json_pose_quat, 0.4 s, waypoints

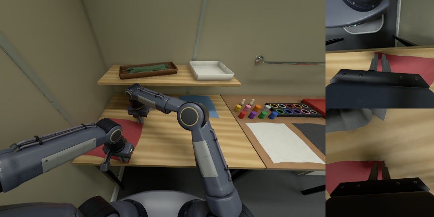R 510 140 26, 0 0 -100, -19 -98 0, 11. L 277 182 26, 0 0 -100, 17 99 0, 10. Base. Head 0 42. Camera 56 1 549, 74 0 -67, 0 -100 0
{"right": {"position": [0.510, 0.140, 0.026], "rotation": [0.001, 0.995, -0.095, 0.000], "gripper": 0.011}, "left": {"position": [0.277, 0.182, 0.026], "rotation": [0.002, 0.086, 0.996, -0.001], "gripper": 0.010}, "base": [0.000, 0.000, 0.000], "head": [-0.001, 0.735]}

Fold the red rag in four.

{"right": {"position": [0.510, 0.144, 0.022], "rotation": [0.000, 0.995, -0.095, 0.000], "gripper": 0.035}, "left": {"position": [0.281, 0.186, 0.023], "rotation": [0.001, 0.086, 0.996, 0.000], "gripper": 0.035}, "head": [-0.001, 0.736]}
